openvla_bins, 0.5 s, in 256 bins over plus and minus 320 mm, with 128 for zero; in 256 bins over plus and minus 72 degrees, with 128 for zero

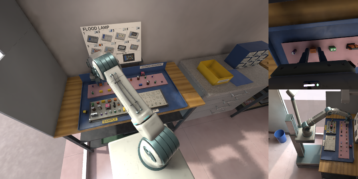R -293 -47 927, 0 64 77, 98 -17 14, 31. Base. Head -18 51. Camera 1530, 0 -63 -78

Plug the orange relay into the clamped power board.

128 128 128 128 128 128 0 128 128 128 128 128
